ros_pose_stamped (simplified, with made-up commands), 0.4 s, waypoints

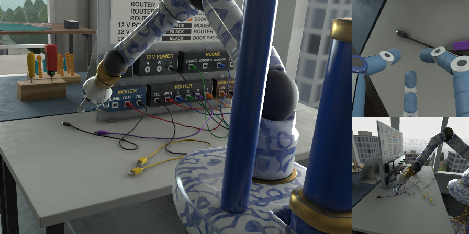R 673 242 905, 68 16 -71, -69 -18 -70, 30, tips 0 -23 147, 20 11 146, -20 12 146. Base. Camera -587 553 1315, 84 -43 -32, -43 -90 7
pose: {position: {x: 0.6734, y: 0.2422, z: 0.9053}, orientation: {x: -0.730, y: 0.569, z: -0.238, w: 0.295}}
gripper: {position: 0.0298}
thumb: {thumb_x: 0.0000, thumb_y: -0.0228, thumb_z: 0.1468}
index: {index_x: 0.0197, index_y: 0.0114, index_z: 0.1465}
middle: {middle_x: -0.0199, middle_y: 0.0117, middle_z: 0.1462}
base: {forward: 0.0000, left: 0.0000, turn_left: 0.000}

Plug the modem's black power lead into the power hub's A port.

pose: {position: {x: 0.7448, y: 0.2523, z: 0.8753}, orientation: {x: -0.729, y: 0.567, z: -0.239, w: 0.299}}
gripper: {position: 0.0285}
index: {index_x: 0.0196, index_y: 0.0115, index_z: 0.1465}
middle: {middle_x: -0.0201, middle_y: 0.0109, middle_z: 0.1463}
base: {forward: -0.0001, left: 0.0000, turn_left: 0.000}
